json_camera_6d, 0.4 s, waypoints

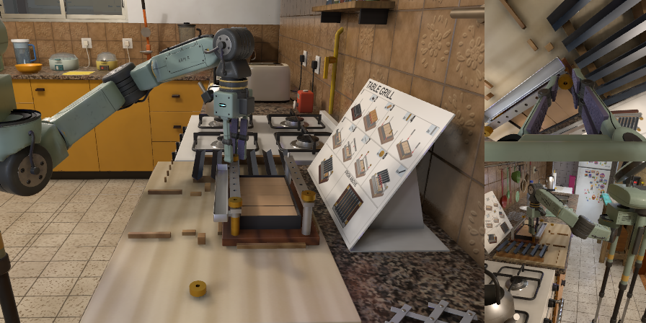R -21 -21 934, -1 94 34, 55 -28 79, 23. Base. Camera 401, 1 -94 -34
{"arm": {"position": [-0.021, -0.021, 0.934], "rotation": [-0.834, -0.197, 0.515, 0.552, -0.276, 0.787], "gripper": 0.023}, "base": [0.000, 0.000, 0.000]}

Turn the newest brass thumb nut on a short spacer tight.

{"arm": {"position": [-0.021, -0.021, 0.934], "rotation": [0.027, -0.339, 0.941, 0.999, 0.025, -0.020], "gripper": 0.015}, "base": [0.000, 0.000, 0.000]}
